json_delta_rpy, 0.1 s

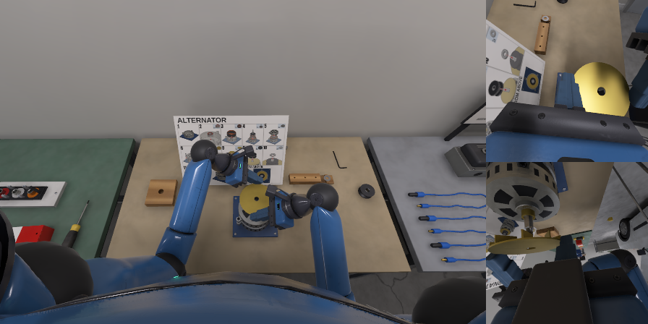R 322 -17 184, -3 70 -71, -100 -3 2, 0. L 448 -18 187, 4 -71 -71, -100 -3 -2, 0. Base. Camera 100 5 849, 53 4 -84, 8 -100 0

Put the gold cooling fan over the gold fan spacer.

{"right": {"position": {"x": -0.4, "y": 0.4, "z": -0.7}}, "left": {"rotation": {"roll": 0.1, "pitch": 0.1, "yaw": -0.1}}}
